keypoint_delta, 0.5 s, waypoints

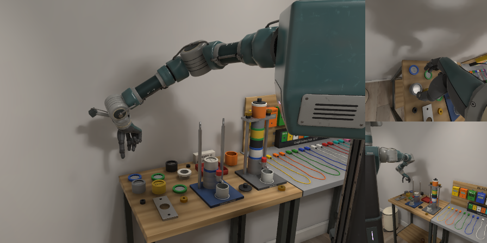R -220 425 1010, -1 100 -6, 21 6 98, 67, tips 14 6 124, 24 88 125, 6 88 125, -10 41 66, -21 39 60. Base. Camera 595, 0 29 96, 100 1 0

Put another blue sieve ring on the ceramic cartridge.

R507501542512500494498499507t501497500i500503500m500503500r500500499l499500500 B500500500
